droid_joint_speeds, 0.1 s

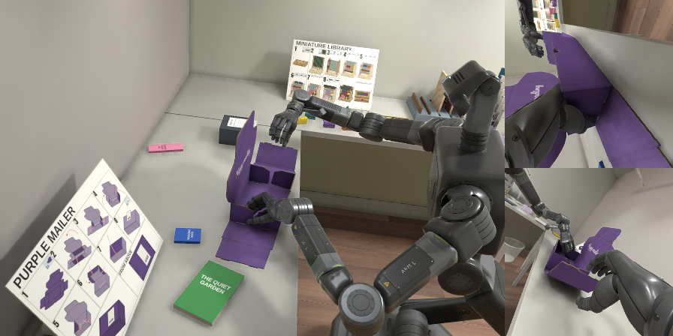R joints 68 40 -37 55 128 -85 -79, 600 -228 884, 8 64 -77, 9 76 64, 60, tips 16 10 124, 21 84 125, 4 84 125, -13 85 122, -27 87 110. L joints 61 46 -57 107 55 -46 -50, 595 138 805, 73 8 -68, -6 100 6, 0, tips 14 -38 124, 22 -51 124, 4 -51 125, -11 -49 119, -28 -48 109. Torso joints 179. Base. Camera 367 1104 1658, 20 -81 -56, -95 -30 9

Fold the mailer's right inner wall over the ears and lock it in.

[0.18, -0.27, 0.00, -0.92, 0.06, -0.63, -0.55, 0.48, 0.000, 0.010, 0.000, 0.000, -0.010, 0.000, 0.000, -0.010, 0.000, 0.000, -0.010, 0.000, 0.000, -0.010, 0.000, 0.02, 0.00, -0.02, -0.01, 0.02, 0.04, -0.10, 0.99, 0.000, 0.000, 0.000, 0.000, 0.000, 0.000, 0.000, 0.000, 0.000, -0.005, -0.011, 0.007, 0.000, 0.000, 0.000, 0.000, 0.000, 0.000, 0.00]
